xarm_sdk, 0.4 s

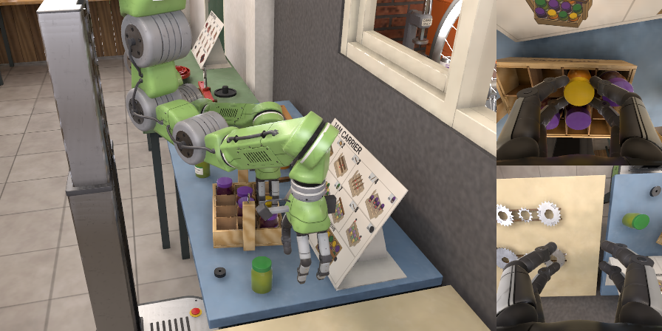R 296 -569 240, 0 0 -100, 0 100 0, 66, tips 18 -41 147, 18 41 147, -18 41 147, -18 -41 147. L 348 -124 84, 0 0 -100, -16 -99 0, 29, tips 18 23 147, 18 -23 146, -18 -23 146, -18 22 146. Base. Camera 31 -1246 841, 20 85 -48, 97 -23 -1
right.set_servo_cartesian([296.2, -569.1, 240.0, 179.9, 0.1, -180.0])
right.set_gripper_position(445)
right.move_thumb(18.4, -41.2, 146.6)
right.move_index(18.4, 40.9, 146.9)
right.move_middle(-18.4, 40.9, 146.9)
right.move_ring(-18.4, -40.8, 146.9)
left.set_servo_cartesian([348.3, -124.1, 84.3, 179.9, 0.0, -9.5])
left.set_gripper_position(198)
left.move_thumb(18.5, 22.5, 146.6)
left.move_index(18.4, -22.9, 146.3)
left.move_middle(-18.4, -22.8, 146.4)
left.move_ring(-18.4, 22.2, 146.2)
base.move(0.0, 0.0, 0.0)

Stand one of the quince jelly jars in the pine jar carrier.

right.set_servo_cartesian([296.5, -569.2, 239.9, 179.9, 0.1, -180.0])
right.move_thumb(18.4, -40.8, 147.1)
right.move_index(18.4, 41.1, 147.0)
right.move_middle(-18.4, 41.1, 147.0)
right.move_ring(-18.4, -41.0, 147.0)
left.set_servo_cartesian([348.1, -124.4, 95.2, 180.0, 0.1, -9.5])
left.set_gripper_position(347)
left.move_thumb(18.5, 35.4, 146.6)
left.move_index(18.4, -37.3, 146.2)
left.move_middle(-18.4, -37.3, 146.3)
left.move_ring(-18.4, 36.6, 146.1)
base.move(0.2, -0.1, 0.0)
